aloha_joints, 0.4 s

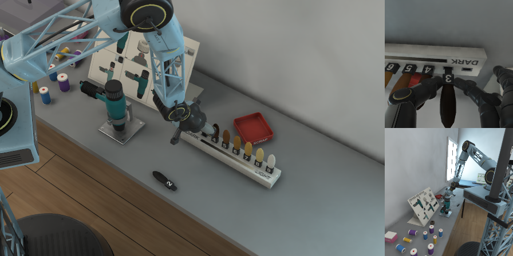R joints 10 56 14 122 -17 -25 -116, 689 103 78, 46 28 -84, -60 80 -6, 18, tips 0 -23 176, 30 94 176, 0 18 178, -30 102 174. Torso joints 655. Base. Camera 342 -1031 1456, 17 63 -76, 97 -25 1
[0.174, 0.975, 0.246, 2.129, -0.290, -0.433, -2.019, 0.12, 0.000, -0.023, 0.176, 0.030, 0.094, 0.176, 0.000, 0.018, 0.178, -0.030, 0.102, 0.174, 0.655, 0.000, 0.000, 0.000]

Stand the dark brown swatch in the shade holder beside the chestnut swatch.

[0.234, 1.005, 0.290, 2.098, -0.343, -0.377, -1.993, 0.02, 0.000, -0.011, 0.172, 0.030, 0.094, 0.176, 0.000, 0.000, 0.170, -0.030, 0.108, 0.170, 0.655, 0.000, 0.000, 0.000]
